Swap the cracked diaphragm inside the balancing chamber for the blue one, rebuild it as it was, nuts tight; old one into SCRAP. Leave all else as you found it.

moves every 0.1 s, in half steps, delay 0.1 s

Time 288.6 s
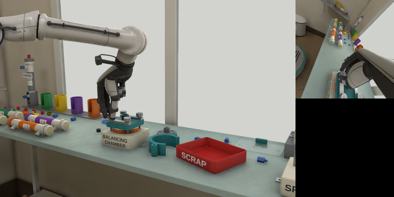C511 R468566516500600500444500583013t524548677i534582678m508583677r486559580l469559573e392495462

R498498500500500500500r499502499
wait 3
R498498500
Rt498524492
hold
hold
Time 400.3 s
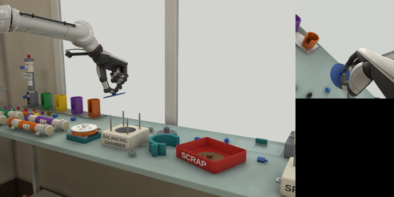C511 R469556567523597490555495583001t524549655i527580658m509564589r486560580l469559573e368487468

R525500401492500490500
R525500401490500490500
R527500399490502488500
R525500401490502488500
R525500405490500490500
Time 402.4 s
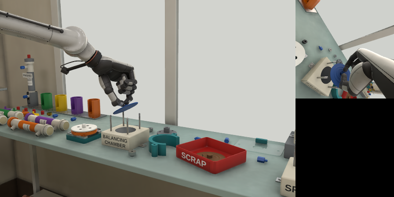C511 R483562519541588477555496583001t524549655i527580658m509564589r486561580l469559573e355483452

R496524504500500498500
R496526502
R496528500
R498528498
R500528498
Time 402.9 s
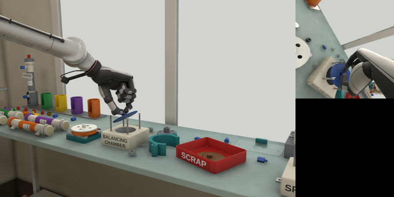C511 R482568520541588477555496583001t524549655i527580658m509564589r486561580l469559573e356483453

R500528498
R500524498
R502516498
R502512498
R502514496
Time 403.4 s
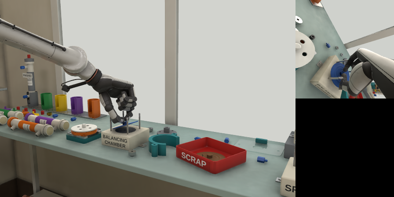C511 R482575519541588477555496583001t524549655i527580658m509564589r486561580l469559573e358483454

R502516498
R502514498
R500510500
R500502500
hold
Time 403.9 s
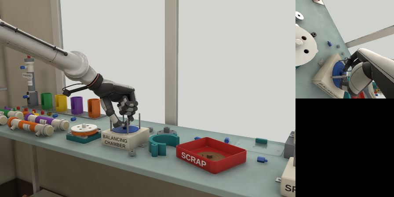C511 R483579519541588477555495583002t524548655i527579657m509564589r486561580l469559573e359483455

hold
Rt501504498i500496498
Rt500501500i500499500
Rt500499500i500501500
Rt500498500i500502500
Rt500497500i500503500
Rt500495500i499508500m500499505r500499502l500499502
Rt500493499i498511499m500498510r500499505l501496504
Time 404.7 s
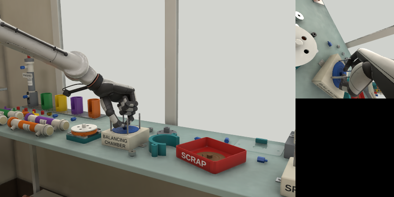C511 R483579519542588477555496583005t524546656i526581657m509564589r486560580l469559573e359483455

Rt500496499m500497511r500496507l501497507
Rt501499499m500500508r500498508l501499504
Rm500500506r500500506l501500503
Rr500501505l501500502
Rm500500503r500500503l500500502
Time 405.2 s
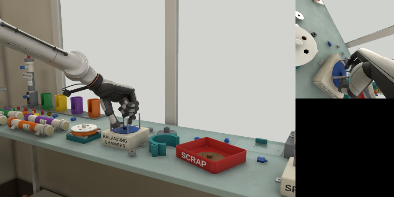C511 R483579519541588477555496583014t524541654i524592657m509562603r486558590l470556580e359483455

R498490500r499500503l500500502
R498472500r500499502l500500503
R500454500
R500446498l501500502
R500440498
